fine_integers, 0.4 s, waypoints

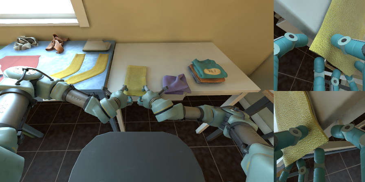R 505 -44 800, 78 25 -57, -54 -17 -82, 39, tips 0 -27 146, 24 14 147, -24 14 147. L 506 63 801, 79 -24 -57, 55 -16 82, 39, tips 0 28 146, 24 -14 147, -24 -14 146. Base. Head 0 49. Camera 104 0 1295, 66 0 -75, 0 -100 0
50493,-4432,80011,-18321,13375,-6989,3869,0,-2698,14647,2394,1390,14672,-2362,1382,14672,50590,6335,80071,18162,13615,7069,3898,0,2787,14627,2370,-1356,14658,-2358,-1373,14636,0,0,0,-15,8497

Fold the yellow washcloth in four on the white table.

51055,-4300,79913,-18310,13371,-6979,3811,0,-2719,14654,2380,1392,14677,-2349,1383,14677,51033,6186,80118,18154,13610,7069,3914,0,2797,14626,2386,-1353,14653,-2374,-1369,14631,-17,-4,1,-15,8477
